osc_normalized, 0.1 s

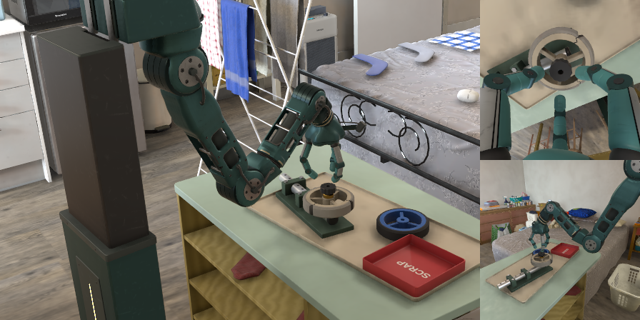R 516 57 164, 5 0 -100, -92 -40 -4, 49, tips 0 -33 153, 28 16 153, -28 16 153. Base. Camera -615 -1295 998, 49 77 -41, 82 -57 -7

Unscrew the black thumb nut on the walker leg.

[0.002, 0.001, -0.015, 0.001, 0.024, -0.027, 0.33, 0.000, 0.000, 0.000, 0.000, 0.000, 0.000, 0.000, 0.000, 0.000, 0.000, 0.000, 0.000]
